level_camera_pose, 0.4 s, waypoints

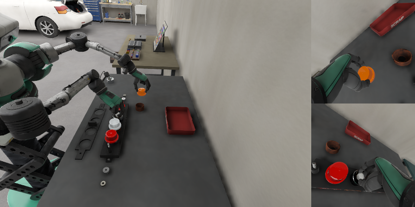R -177 530 638, 1 100 0, 95 -1 -30, 14, tips 14 33 124, 26 63 125, 6 61 125, -10 43 56, -22 42 51. L -67 538 896, 0 100 0, -100 0 -2, 41, tips 16 -20 124, 23 -75 126, 6 -76 125, -10 -43 56, -22 -42 51. Base. Camera 596, 3 58 81, 100 -5 0
R456633409501600500595499470014t500500500i500500500m500500500r500500500l500500500 L483634474500600500400500498041t500500500i500500500m500500500r500500500l500500500 B500500500

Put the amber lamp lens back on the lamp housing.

R456632410501600500595499470016t500499500i500501500m500501500 L483634474500600500400500498026t502471492i499516497m500515496r500501501
